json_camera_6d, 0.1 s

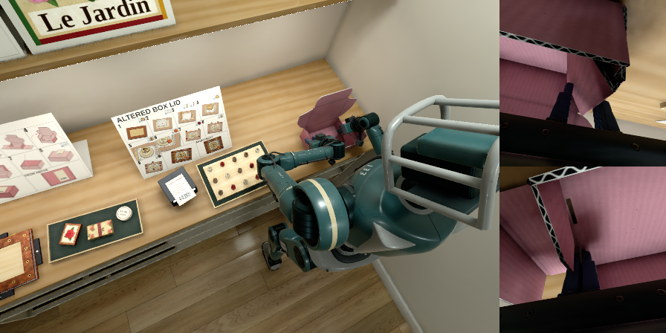R 460 -182 1259, -23 5 97, -92 32 -24, 2. L 290 -127 1185, -28 -30 91, -93 31 -19, 29. Base. Camera 1063, 9 -40 -91
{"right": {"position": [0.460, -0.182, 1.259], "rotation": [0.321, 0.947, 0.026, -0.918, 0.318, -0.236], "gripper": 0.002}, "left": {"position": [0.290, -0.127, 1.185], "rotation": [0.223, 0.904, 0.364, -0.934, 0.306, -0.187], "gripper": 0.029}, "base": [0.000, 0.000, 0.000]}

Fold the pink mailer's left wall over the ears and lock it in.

{"right": {"position": [0.458, -0.179, 1.265], "rotation": [0.326, 0.945, 0.002, -0.916, 0.316, -0.245], "gripper": 0.000}, "left": {"position": [0.277, -0.119, 1.202], "rotation": [0.218, 0.917, 0.334, -0.924, 0.304, -0.233], "gripper": 0.019}, "base": [0.000, 0.000, 0.000]}
